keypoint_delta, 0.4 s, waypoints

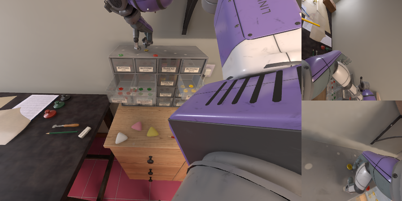R -37 149 545, 2 100 2, 64 -3 76, 17, tips 17 25 106, 17 69 107, 6 44 74, -10 40 66. L -243 -100 57, 46 -10 88, 82 -34 -46, 96, tips 15 12 123, 21 -106 124, 4 -106 125, -13 -107 122. Camera 498, 0 67 74, 100 0 0

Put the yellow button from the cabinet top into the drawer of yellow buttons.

R513502526507500502494500500t500500500i500500500m500500500r500500501 L500500500
